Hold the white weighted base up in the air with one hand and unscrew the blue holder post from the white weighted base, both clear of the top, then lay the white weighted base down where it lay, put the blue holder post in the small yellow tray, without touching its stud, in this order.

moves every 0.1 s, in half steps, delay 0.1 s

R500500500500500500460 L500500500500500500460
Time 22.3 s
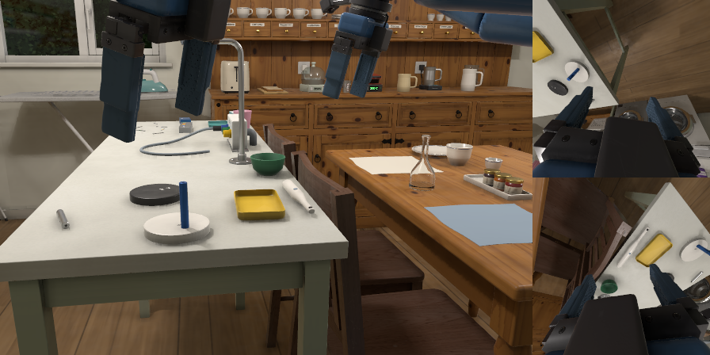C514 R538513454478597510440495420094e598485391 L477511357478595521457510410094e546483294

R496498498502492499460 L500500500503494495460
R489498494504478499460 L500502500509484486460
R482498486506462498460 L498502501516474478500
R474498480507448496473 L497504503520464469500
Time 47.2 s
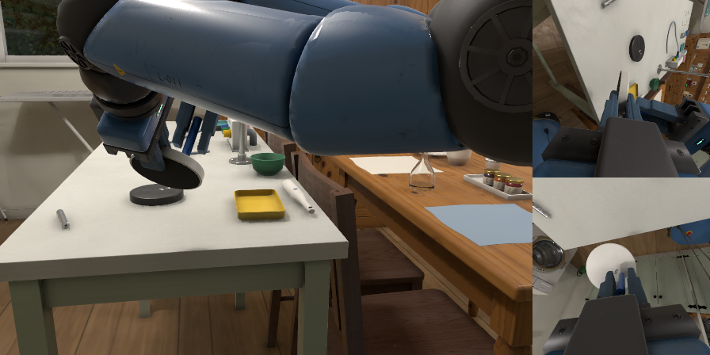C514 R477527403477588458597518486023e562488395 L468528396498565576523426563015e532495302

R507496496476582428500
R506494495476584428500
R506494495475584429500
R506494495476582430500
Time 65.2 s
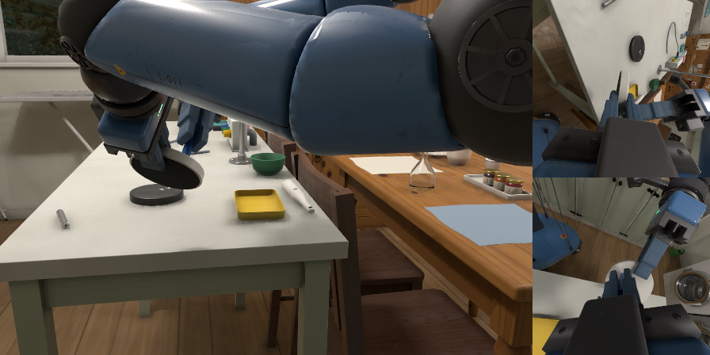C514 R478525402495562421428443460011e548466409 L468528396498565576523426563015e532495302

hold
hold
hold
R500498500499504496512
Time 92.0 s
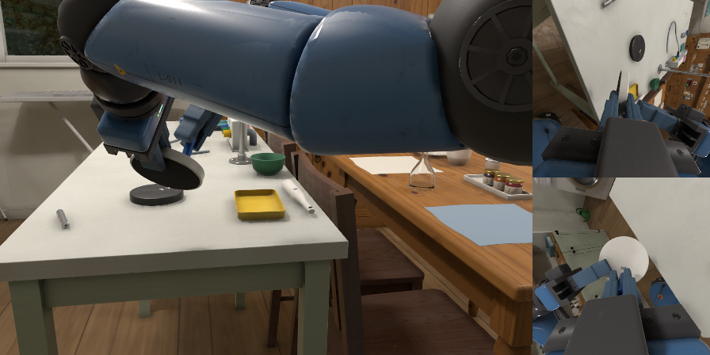C514 R476525404453569445517568571011e572494395 L468528396498565576523426564015e532495302

R503496495525422568500
R505496493525422568500
R506496495525422568500
R506496495525422568500
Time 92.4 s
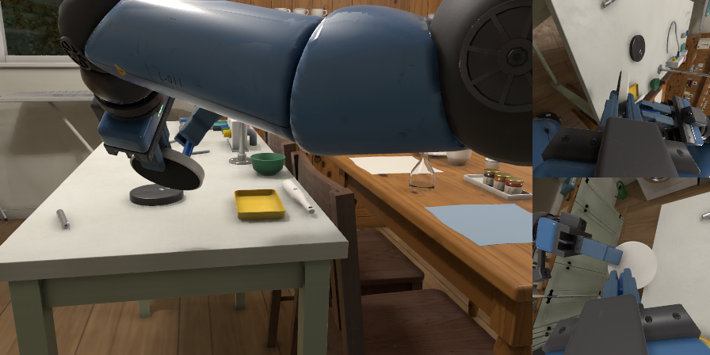C514 R476524403458557430442543569011e569491400 L468528396498565576523426564015e532495302

R507498496524422570500
R507498496524422570500
R506498498525422568500
R507498499525422568500
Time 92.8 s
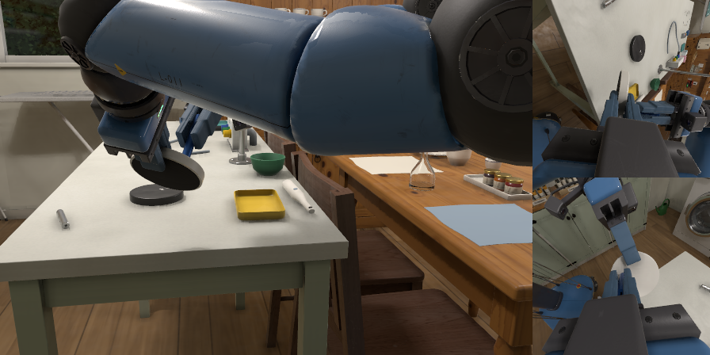C514 R477524402475553419403491524011e560481406 L468528396498565576523427564015e532495302

R508500501524422570500
R507498502523426565500
R505496503520436557500
R505498503516454542500
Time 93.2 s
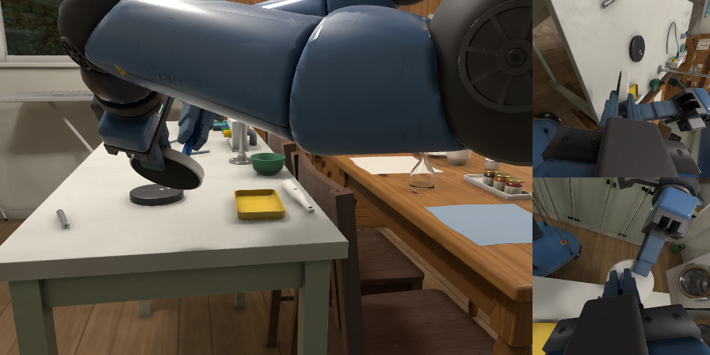C514 R478524402492559420418450471011e549467410 L468528396498565576523426564015e532495302

R504498502507478520500
hold
hold
R501496502499504496512
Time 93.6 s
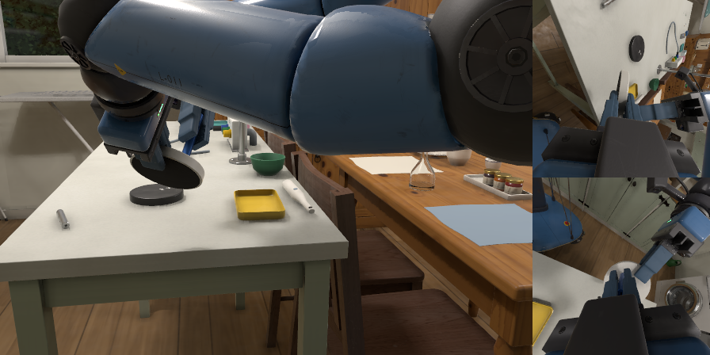C514 R478524402498563423437439452011e547465410 L468528396498565576523426563015e532495302

R500496500496512490500
R500496500492530475500
R499496498486550459500
R499496496481566445500
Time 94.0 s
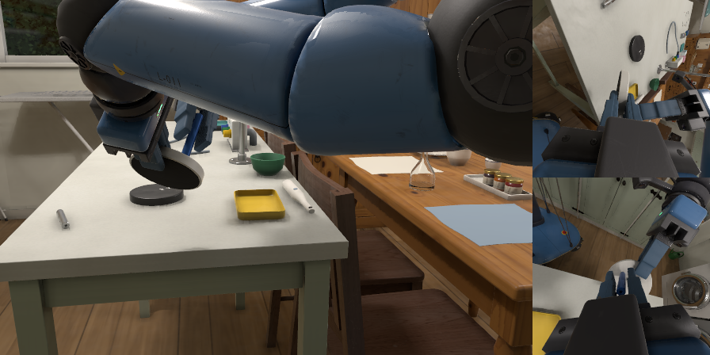C514 R478524403493560420422447466023e548466410 L468528396498565576523426563015e532495302

R497496497477574435500
R499498498475578432500
R497498497476578433500
R497498497476578433500
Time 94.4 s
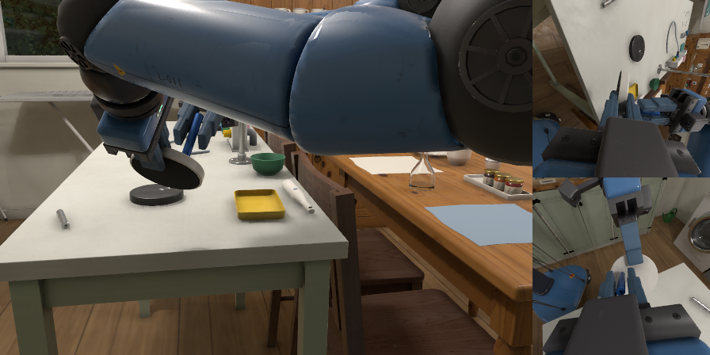C514 R477524403475554420403491524023e557478408 L468528396498565576523426563015e532495302

R497498500475578432500
R497502500475578432500
R498502501476580430500
R500502503476580430500
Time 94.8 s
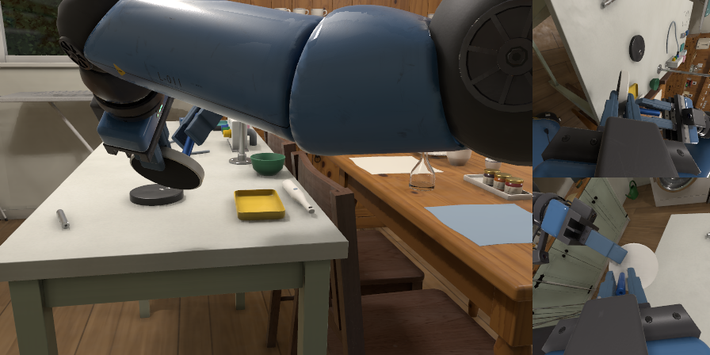C514 R476524403458558430442542570023e567489401 L468528396498565576523426563015e532495302

R500502503476578433500
R501502502476578433500
R501502502475578432500
R501502502475580432500
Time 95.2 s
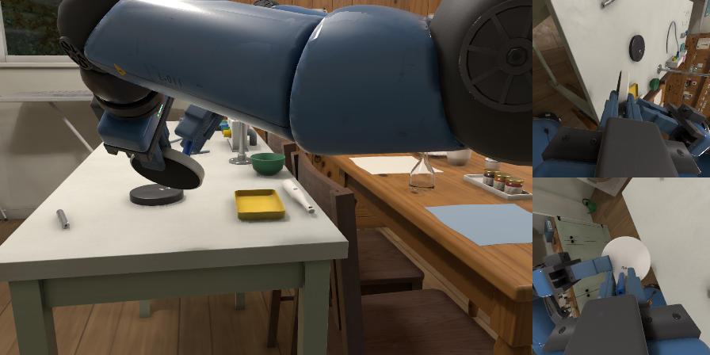C514 R476525404453570446517567572023e572494396 L468528396498565576523426563015e532495302

R504500502475582429500
R507502502475582429500
R507500502475582429500
R506500500475582429500
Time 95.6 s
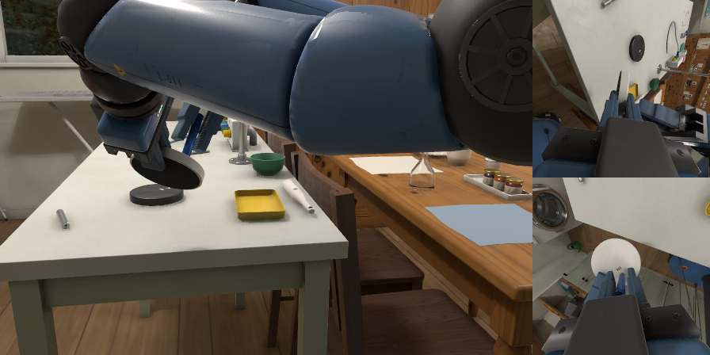C514 R476526404462582456577554534023e569492394 L468528396498565576523426563015e532495302

R507500499476582428500
R509498498475582426500
R507498496475582429500
R507496496475582429500
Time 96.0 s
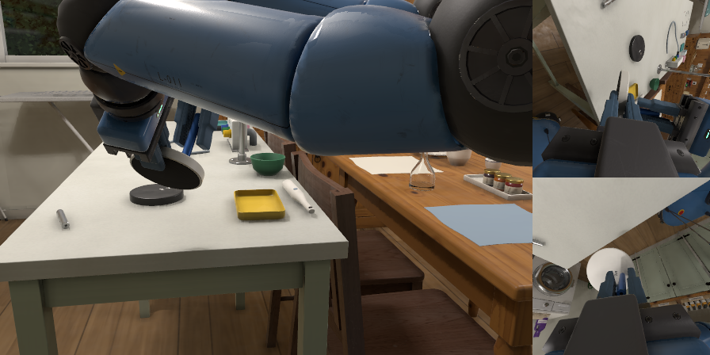C514 R477526404486588455593496463023e559485397 L468528396498565576523426563015e532495302

R507496496475582429500
R506494495476582428500
R506494495476582428500
R505494496479578433500
